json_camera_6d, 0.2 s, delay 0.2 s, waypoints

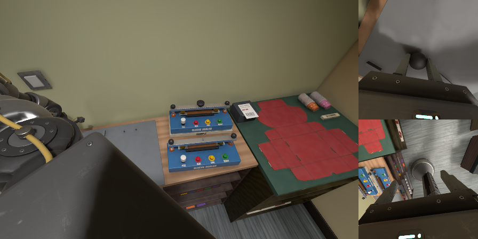R 427 163 161, 0 66 75, 23 73 -64, 110. L -529 139 823, 0 66 75, 67 56 -48, 42. Head 40 49. Camera 1594, 0 -66 -75
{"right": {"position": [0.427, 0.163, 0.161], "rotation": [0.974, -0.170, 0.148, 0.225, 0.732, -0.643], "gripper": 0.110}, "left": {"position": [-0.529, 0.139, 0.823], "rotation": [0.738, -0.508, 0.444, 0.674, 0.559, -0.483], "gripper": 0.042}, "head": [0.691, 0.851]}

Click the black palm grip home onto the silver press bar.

{"right": {"position": [0.427, 0.163, 0.161], "rotation": [0.974, -0.169, 0.147, 0.224, 0.732, -0.643], "gripper": 0.110}, "left": {"position": [-0.489, 0.114, 0.794], "rotation": [0.733, -0.514, 0.445, 0.680, 0.550, -0.485], "gripper": 0.036}, "head": [0.677, 0.854]}
